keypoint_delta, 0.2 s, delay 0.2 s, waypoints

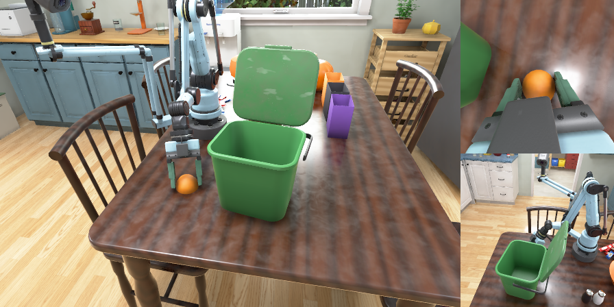R -143 525 659, 7 87 -49, -99 0 -14, 66. Camera 1296, -2 54 84, 100 3 0

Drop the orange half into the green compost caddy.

R502460503493500499505500500
